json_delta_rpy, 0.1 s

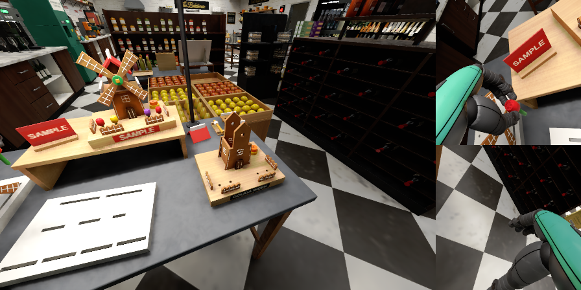R 278 -487 293, 1 0 -100, 78 -62 1, 96, tips 15 -12 123, 21 106 124, 4 106 125, -13 107 122, -28 104 102. L 459 497 226, 2 0 -100, -84 -54 -1, 14, tips 15 -34 124, 23 -64 126, 6 -63 125, -10 -43 56, -22 -42 51. Base. Head -4 30. Camera 164 -7 448, 77 -7 -63, -8 -100 1

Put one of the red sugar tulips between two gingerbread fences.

{"left": {"position": {"x": 1.6, "y": -28.6, "z": -1.0}, "rotation": {"roll": 0.0, "pitch": 0.3, "yaw": -3.7}, "grip": 0.00}}
